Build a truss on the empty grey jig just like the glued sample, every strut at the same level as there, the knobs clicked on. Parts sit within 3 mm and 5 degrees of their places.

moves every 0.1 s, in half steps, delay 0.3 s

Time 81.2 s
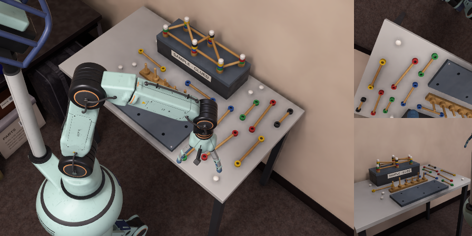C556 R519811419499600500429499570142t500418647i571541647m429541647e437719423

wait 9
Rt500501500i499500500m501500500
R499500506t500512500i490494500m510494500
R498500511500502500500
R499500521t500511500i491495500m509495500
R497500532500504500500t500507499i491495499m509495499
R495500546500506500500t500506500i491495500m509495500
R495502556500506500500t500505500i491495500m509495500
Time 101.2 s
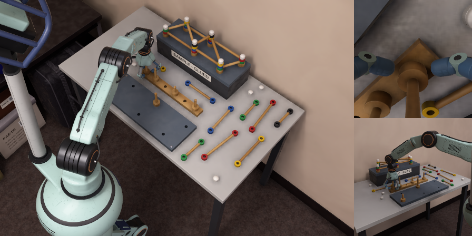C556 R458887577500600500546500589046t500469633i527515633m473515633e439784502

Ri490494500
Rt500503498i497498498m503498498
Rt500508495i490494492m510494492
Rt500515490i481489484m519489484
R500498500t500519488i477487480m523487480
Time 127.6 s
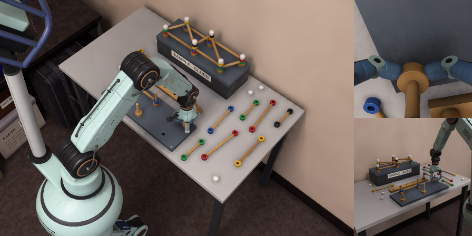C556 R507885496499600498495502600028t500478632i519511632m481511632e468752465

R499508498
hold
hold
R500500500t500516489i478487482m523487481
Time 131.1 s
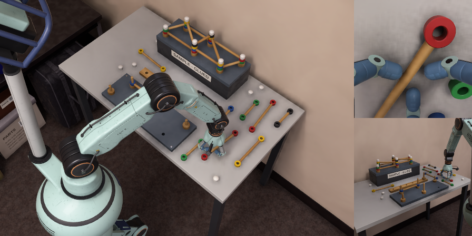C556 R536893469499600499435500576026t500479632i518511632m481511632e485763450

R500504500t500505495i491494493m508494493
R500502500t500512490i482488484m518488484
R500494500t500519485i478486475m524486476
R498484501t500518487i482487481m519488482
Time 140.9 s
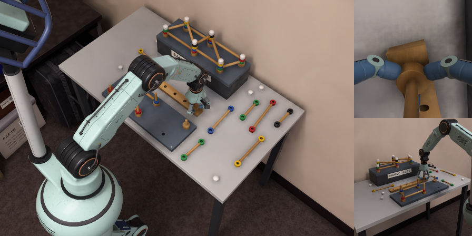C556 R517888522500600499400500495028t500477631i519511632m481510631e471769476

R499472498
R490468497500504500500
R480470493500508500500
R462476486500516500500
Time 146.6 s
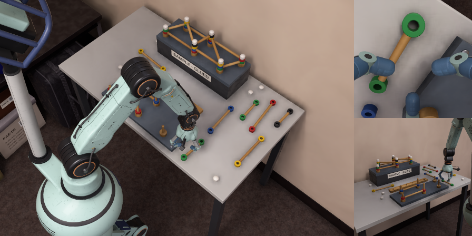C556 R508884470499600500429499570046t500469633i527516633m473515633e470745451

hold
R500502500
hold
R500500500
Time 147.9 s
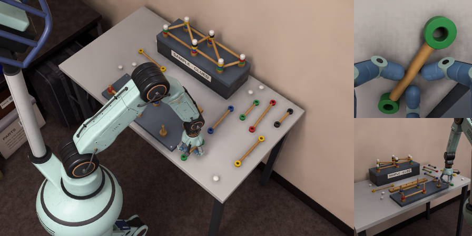C556 R513893469500600500430500571020t500482633i515509633m485509633e477753453

Rt500514486i478485477m523485477
R500498500t500517486i479486478m521486478
R500488500t500518487i481486480m519486480
R497474502500502500500i481486481
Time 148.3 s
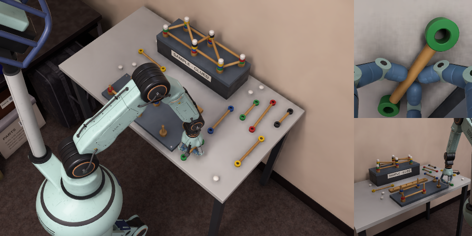C556 R513893469500600500430500571010t500484632i509507631m491507631e477753453

R493460508500504500500t500517488
R488444517500508500500i481486480
R481432525498512501500
R473430533500516503500
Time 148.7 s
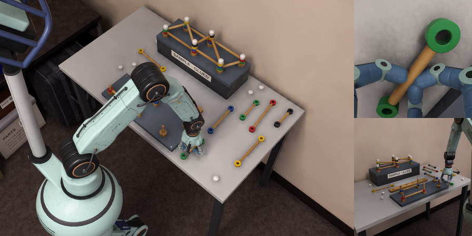C556 R512891469500600500430500572005t500485631i506507630m494506630e475751452

R464436545501522502500
R457448553500526500500t500516489i482486481m519487480
R455462557500528500500
R458474554501526502500
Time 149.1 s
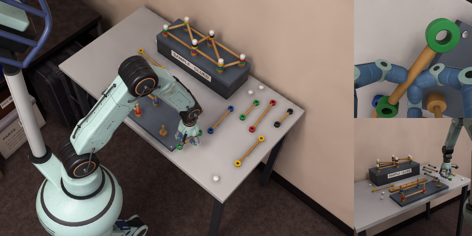C556 R508877475500600500437500577005t500485631i506506630m494506630e466742451

R462484546501524502500
R472494536501518502500t500516490i483487481m518487481
R479500526500512500500t500515490
R488508517500508500500i483487482
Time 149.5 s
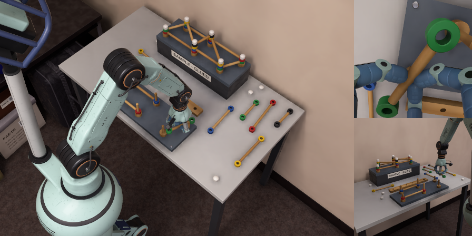C556 R499868486500600500454500589005t500485631i506506630m494506630e457736453

R493514508501504502500m517488481
R498512504
R500506500
hold
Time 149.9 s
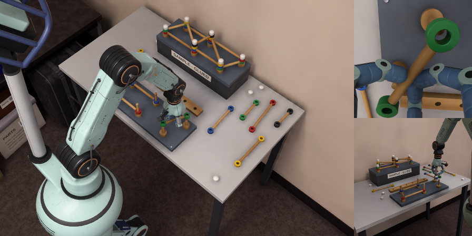C556 R494868492500600500463500593005t500485631i506506630m494506630e454736456

hold
R500500500
R500504500500498500500
R500508500
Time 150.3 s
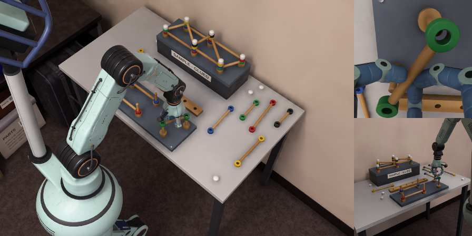C556 R493869493500600500464500593005t500485631i506506630m494506630e455737457

R500514500500498500500
R500520500
R500522500
R500524500i483487481m518487481
R500528500
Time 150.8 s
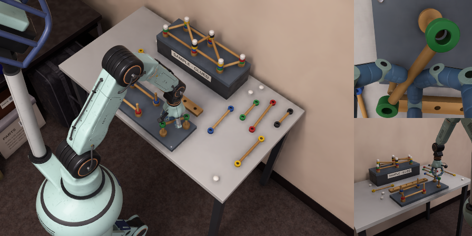C556 R493871493500600500463500593005t500485631i506506630m494506630e456738458

R500534500
R500534500
R500530500
R500522500
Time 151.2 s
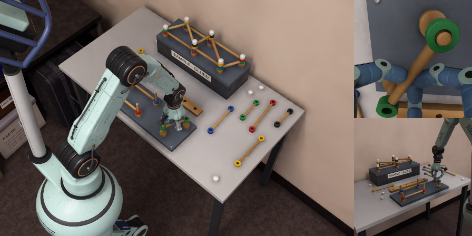C556 R493877493500600500463500593005t500485631i506506630m494506630e459741460

R500516500
hold
R500502500
hold
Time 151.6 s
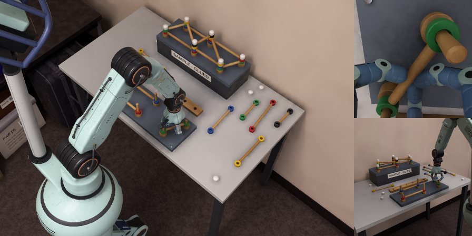C556 R493883493499600500463500593005t500485631i506506630m494506630e462745463

hold
R500500500t500511494i486489486m515490486
R500498500t500504498i495496496m506496496
Rt500499500i501500500m499500500
R500498500t500497499i503502500m497502500
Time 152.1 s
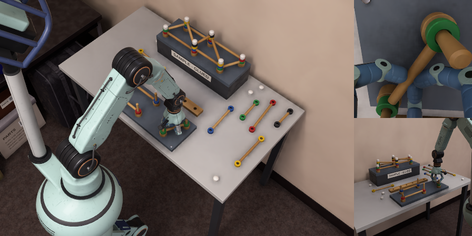C556 R493884493500600500463500593005t500485631i506506630m494506630e462746463

R500494500t500496499i504502500m496502500
R501486502t500484501i517508501m483509501
R507470502500498500500t500484502i518508502m481509501
R515456506500496500500t500491501m484507501
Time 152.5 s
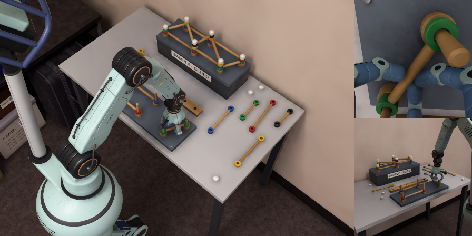C556 R493884493500600500463500593010t500482632i507508630m492507631e462746463

R530454513500490500500i508503501m492503501
R545458519500486500500
R562468526500482500500
R577480529500478500500i501500500
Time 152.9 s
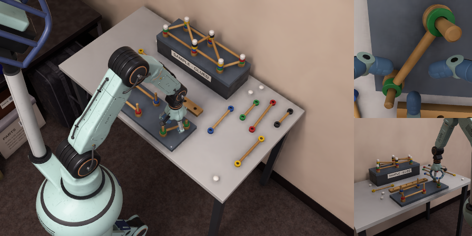C556 R496876494500600501460499592044t500468633i524515632m475515632e460742461

R588492526500474500500
R594498524499472498500
R595506518499474498500
R594516514500474500500
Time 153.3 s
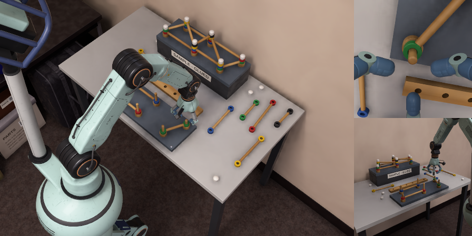C556 R510870500499600500447499585045t500469633i526515632m474516633e463744460

R586538510502476499500
R573558507500480497500
R555564503500484497500
R538560501502488499500
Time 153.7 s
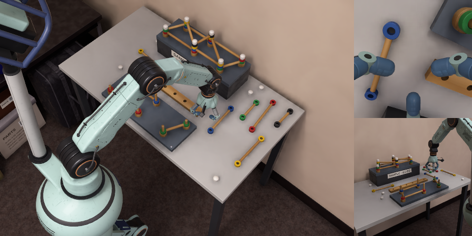C556 R531873504499600500430499572046t500469633i526515632m474516633e473757463

R522544499
R510526500
R503512500500500497500
hold
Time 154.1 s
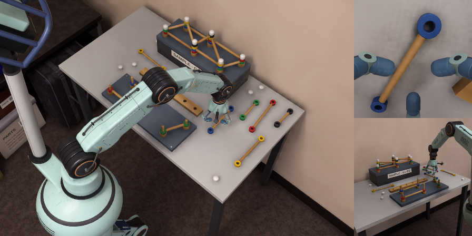C556 R542886505499600500423499564046t500469633i526515632m474516633e482772465

hold
hold
R500514500498500501500t500511500i490494500m510494500
R498528501
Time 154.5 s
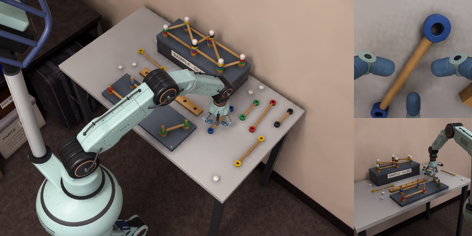C556 R543888505500600500423500564046t500469633i526515632m474516633e484775465

R498530501t500512500i490494500m510494500
R500520500t500510500i489494500m511493500
R500510500t500508500i491495500m509494500
Rt500508500i495497500m505497500
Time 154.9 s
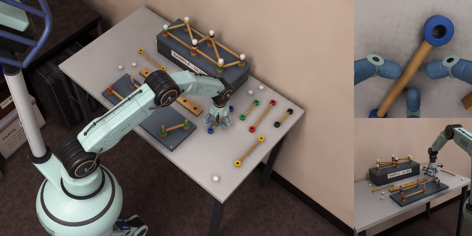C556 R543892505499600499423500564028t500478633i519511633m481511633e484778466

Rt500498499i499499499m501499499
Rt500505494i491493491m510493491
R499502498t500512489i482488482m519487482
R499494498t500518486i477485476m523485476
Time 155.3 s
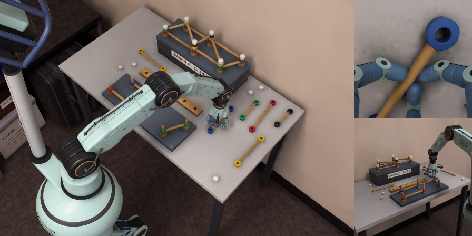C556 R543893505499600499423500564013t500485634i512508634m488508634e485779466

R498484501i482487481m518487480
R493470500500504500500t500518488i481486481m519486481
R483454501500510500500
R467438500500518500500m519486480
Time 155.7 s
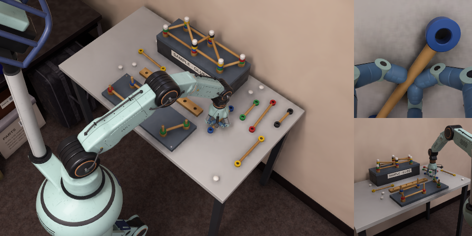C556 R543893505499600499423500564006t500485630i506506629m494506629e485779466

R450428500500528500500
R431428502500540500500
R418434502500548500500
R406444502500554503500t500517489i482487481m518487481
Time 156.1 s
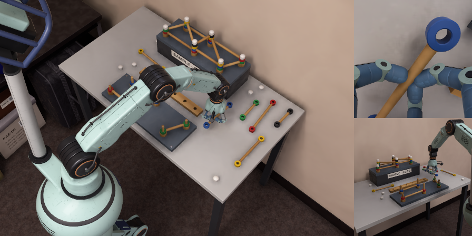C556 R537881505500600500430500572005t500485631i506506630m494506630e481770465

R401456502500558503500
R400470504498558501500
R398480502498560501500t500516489i483487482m517487481
R398490502501560502500
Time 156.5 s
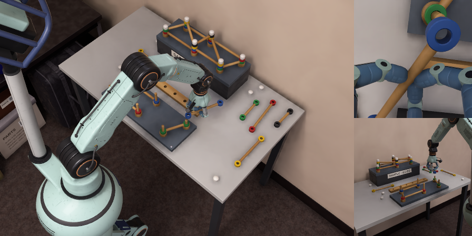C556 R518868505500600500462500592005t500485631i506506630m494506630e468751463

R398498502501560502500t500515490m517488482
R398500502500558503500i484487483
R401500502500558503500
R404500503501556502500
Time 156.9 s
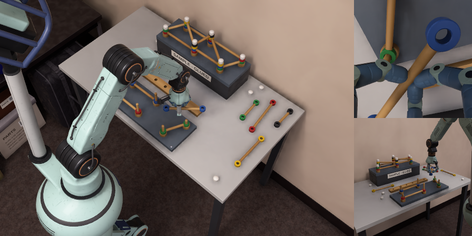C556 R496864505501600500507500600005t500485631i506506630m494506630e456740461

R408500502501552502500
R426500501500542503500
R444502502500534503500
R463504501500524500500
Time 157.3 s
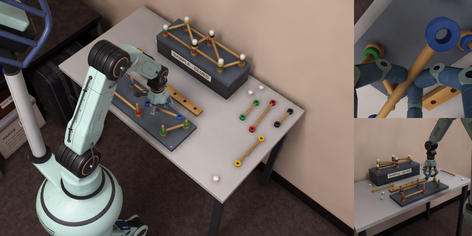C556 R474864505501600500548500588005t500485631i506506630m494506630e445734460

R477504500500512500500
R490506500500506503500
R498508501
hold
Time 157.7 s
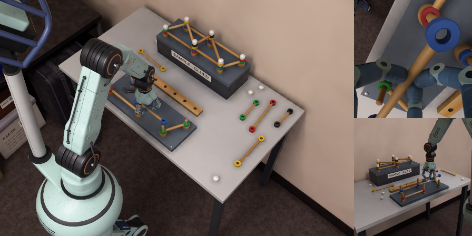C556 R463865504501600500566500575005t500485631i506506630m494506630e440731460

hold
hold
R499504498500498497500i483487482m517488481
R499508498499498496500
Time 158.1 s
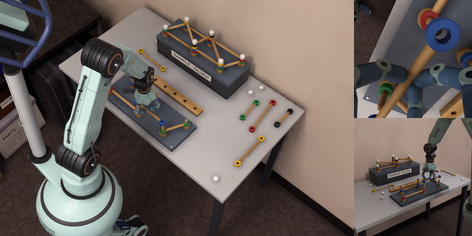C556 R462866505499600499568501574005t500485631i506506630m494506630e440732461

R500514500
R500520500
R502522499
R502522499
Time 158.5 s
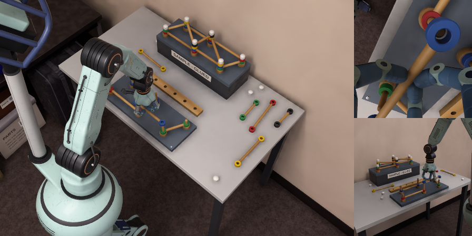C556 R462867504501600499567500574005t500485631i506506630m494506630e440732461

R500528500
R500534500
R500534500
R500530500
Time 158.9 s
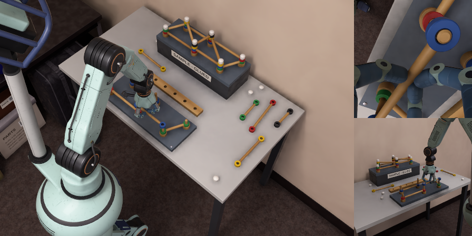C556 R463872504501600499567500574005t500485631i506506630m494506630e442734464

R500522500
R500516500
hold
hold
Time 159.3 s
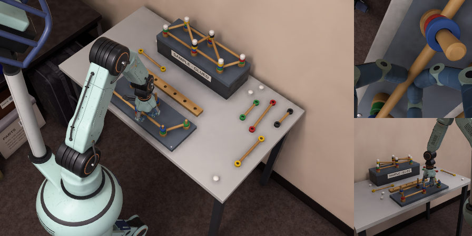C556 R463879504501600499567500574005t500485631i506506630m494506630e444739469

hold
Rt500508495i491493491m510493491
R500498500t500500499i499500500m501500500
Rt500498500i502501500m498501500
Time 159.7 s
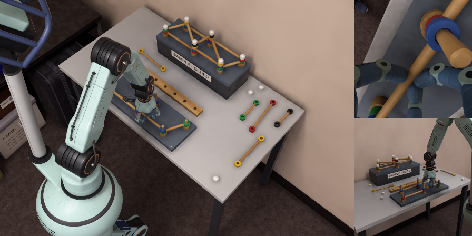C556 R463881504501600499567500574005t500485631i506506630m494506630e445740470

R500498500t500496500i504502500m496502500
R500494500t500491500i511505500m488506500
R500486500500498500500t500481502i518508501m481509501
R506472498500496500500t500487502i516507502
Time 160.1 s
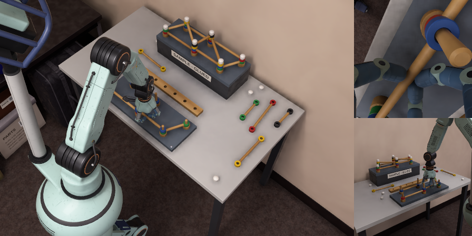C556 R463880504501600499567500574009t500482632i507508631m493507631e445740470

R518460497500492500500t500494501i511505502m489504501
R534460495500484500500t500501500m495501501
R548468491500474500500i503501501
R566480485500466500500t500501499
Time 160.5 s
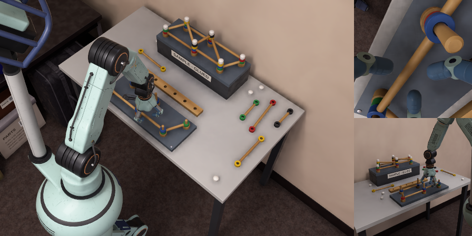C556 R464876504501600499565500576043t500467634i523514632m476515632e444738467

R584488481499458498500t500501499i501500500
R593496477499454498500
R596498474499450498500
R599500472499448498500
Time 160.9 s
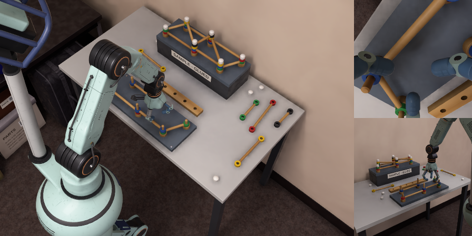C556 R476869502501600500547500588046t500468633i527516633m473515633e446735462

R600500469499448498500
R599502468499448498500
R597504466499448498500
R598510463499448498500
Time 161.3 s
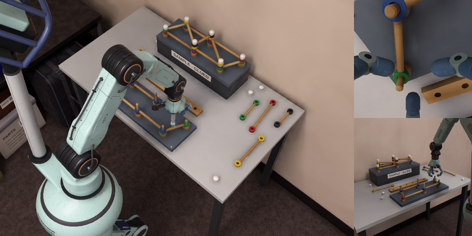C556 R498869497501600500511500599046t500469632i527516633m473515633e455738459

R595514463500448500500
R589520462502450499500
R581526464500456497500
R567526469499464498500
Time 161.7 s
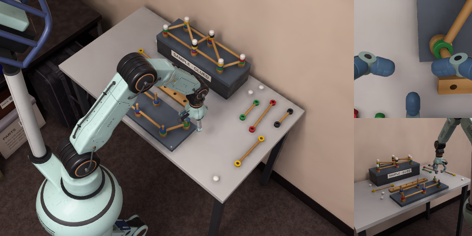C556 R519871489500600501472499596046t500469632i527516633m473515633e466745456

R553522474499470498500
R535516483500480497500
R520510490500488497500
hold
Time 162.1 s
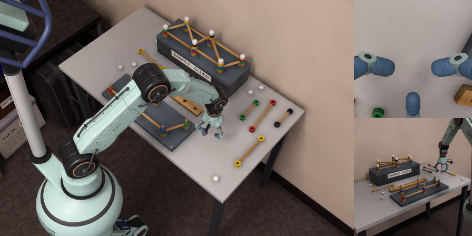C556 R536876482500600501443499582046t500469632i527516633m473515633e477754453

R502500499
hold
hold
B503499500
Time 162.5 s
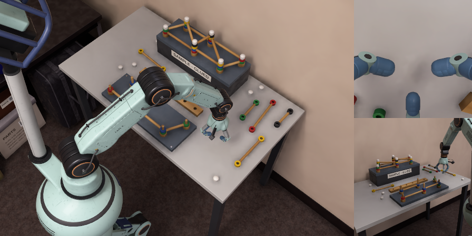C556 R540878480501600502437499578046t500469632i527516633m473515633e480757452

B512495501
B524490502
B536484504
B545480505
B552478505
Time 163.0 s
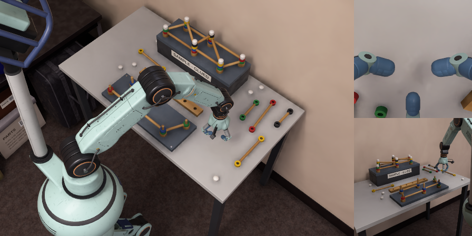C556 R542877482501600502437500577046t500469632i527516633m473515633e482757453

B556476505
B555477505
B552478505
B546480505
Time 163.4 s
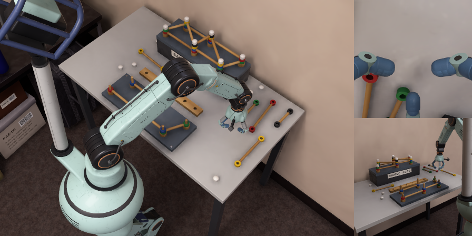C556 R563877492501600502436499577046t500469632i527516633m473515633e501757462

B538483504
B527488502
B515494501
hold
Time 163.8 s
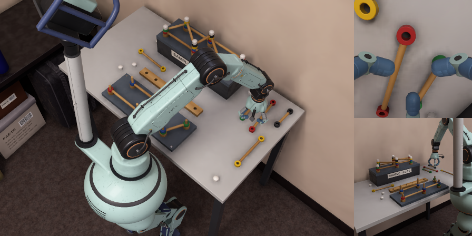C556 R585878504501600501435499576046t500469632i527516633m473515633e524757473

hold
hold
hold
hold
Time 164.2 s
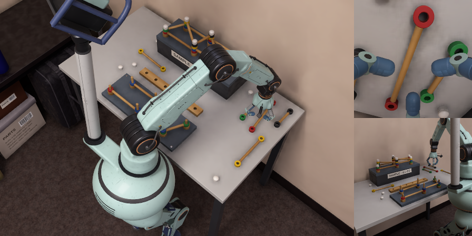C556 R590878507501600501434499575046t500469632i527516633m473515633e532757476

hold
hold
R500494500500494500500
R503492500498488501500
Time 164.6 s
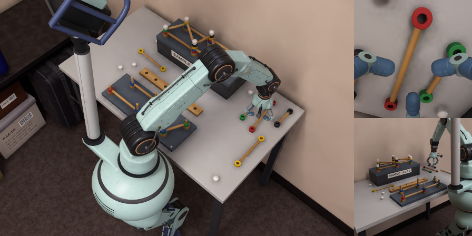C556 R590878507501600501434499575046t500469632i527516633m473515633e531757476

R503506500498482501500
R503524500498476501500
R502540499498478501500
R502548499498486501500
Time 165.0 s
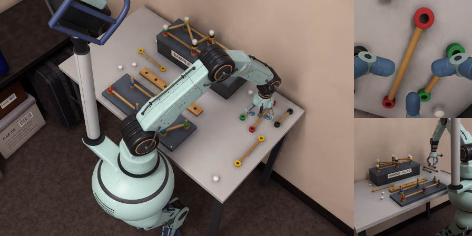C556 R590877507500600501430500571046t500469632i527516633m473515633e531757476

R500542500
R500526500500498500500
R500512500
hold
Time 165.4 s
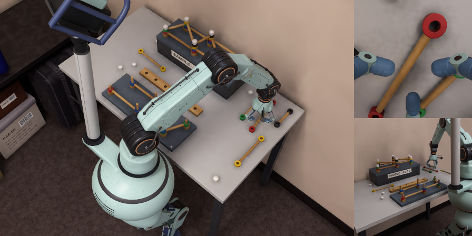C556 R590886506499600500421499561046t500469632i527516633m473515633e534762478

hold
R498514501t500504500i495497500m505497500
R498528501t500511500i490494500m510494500
R500528500499500498500t500510500i490494500m510494500
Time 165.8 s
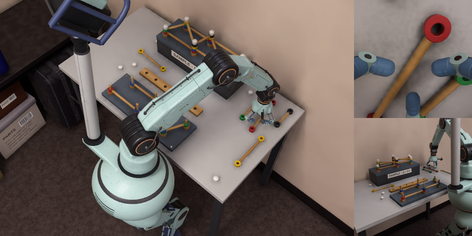C556 R590888507499600500420499560046t500469632i527516633m473515633e535765478

R500520500t500512500i490494500m511494500
R500510500t500509500i489494500m510494500
R500504500t500508500i496497500m505497500
Rt500495500i495497500m500500499
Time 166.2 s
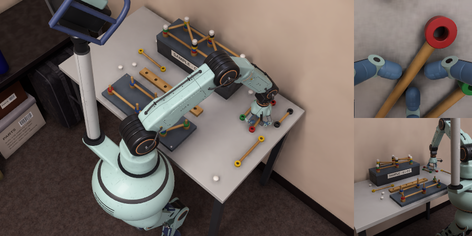C556 R590893507500600499420500560026t500479633i518511633m482510633e536767479

Rt500501497i496496496m505496496
Rt500509492i486490488m515490488
R500496500t500518487i479487478m522487479
R500490500t500519486i480488479m521487479
